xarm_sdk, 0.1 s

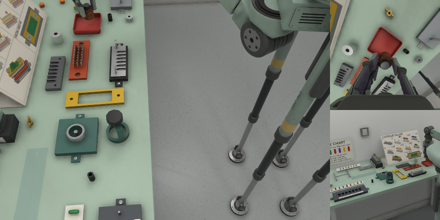R 788 -158 98, 0 0 -100, -76 -65 0, 34. Base. Camera 469 709 759, 4 -58 -82, -100 -7 0
arm.set_servo_cartesian([788.2, -158.3, 98.0, 179.9, 0.3, -49.4])
arm.set_gripper_position(244)
base.move(0.0, 0.0, 0.0)

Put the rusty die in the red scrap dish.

arm.set_servo_cartesian([790.0, -171.2, 80.0, 179.6, -0.1, -51.4])
arm.set_gripper_position(0)
base.move(0.1, 0.1, 0.0)
